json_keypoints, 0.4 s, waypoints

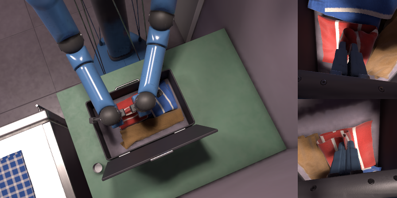R 425 -155 84, -14 8 -99, -99 -2 14, 4. L 423 -55 83, -14 -13 -98, 99 2 -14, 9. Base. Camera 672 -101 1339, -21 8 -97, 37 93 0
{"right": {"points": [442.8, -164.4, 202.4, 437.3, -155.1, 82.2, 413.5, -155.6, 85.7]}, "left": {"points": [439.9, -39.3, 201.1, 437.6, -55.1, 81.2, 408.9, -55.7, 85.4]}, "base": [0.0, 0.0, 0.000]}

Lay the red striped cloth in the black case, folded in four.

{"right": {"points": [429.1, -167.5, 178.5, 418.3, -155.5, 58.9, 392.6, -156.0, 64.0]}, "left": {"points": [426.1, -43.2, 177.8, 415.4, -56.4, 58.4, 391.0, -56.8, 63.2]}, "base": [0.0, -0.1, 0.000]}
